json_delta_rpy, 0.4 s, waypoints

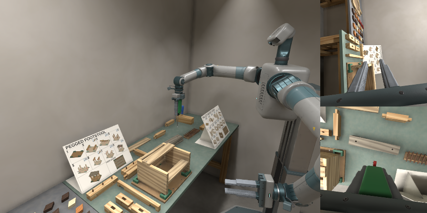R 661 -169 323, 0 3 -100, -34 -94 -3, 42. L 306 507 260, 99 0 -11, 11 0 99, 34. Base. Camera 406 1206 823, 27 -91 -31, -96 -28 1

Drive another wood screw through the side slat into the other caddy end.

{"right": {"position": {"x": 7.2, "y": 165.2, "z": 36.7}, "rotation": {"roll": -1.0, "pitch": -1.2, "yaw": 0.5}, "grip": 0.25}, "left": {"position": {"x": -0.1, "y": 0.0, "z": 0.2}}, "base": {"forward": -0.1, "left": -0.1, "turn_left": 0.0}}
